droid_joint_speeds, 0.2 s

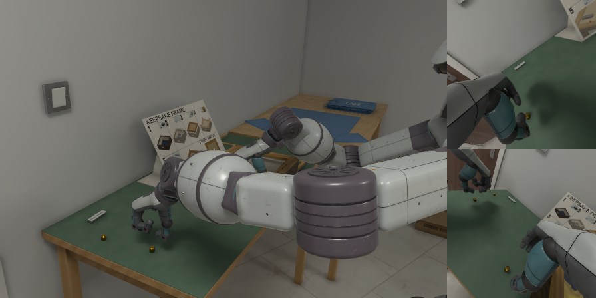R joints 84 14 -53 109 29 -97 45, 714 114 98, 0 1 -100, 95 31 0, 75, tips 21 11 153, 30 105 155, 5 106 154. L joints 128 67 -109 94 67 -45 42, 819 464 50, 1 0 -100, -100 -5 -1, 11, tips 25 -35 132, 26 -78 134, 8 -54 92. Torso joints 368. Base. Camera 200 1128 637, 48 -81 -34, -85 -52 3

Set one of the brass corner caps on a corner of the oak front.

[0.00, 0.00, 0.00, 0.00, 0.00, 0.00, 0.00, 0.37, 0.000, 0.000, 0.000, 0.000, 0.000, 0.000, 0.000, 0.000, 0.000, 0.00, 0.00, 0.00, 0.00, 0.00, 0.00, 0.00, 0.89, -0.004, 0.049, 0.023, -0.010, -0.067, 0.029, -0.002, 0.000, 0.020, 0.000, 0.000, 0.000, 0.00]
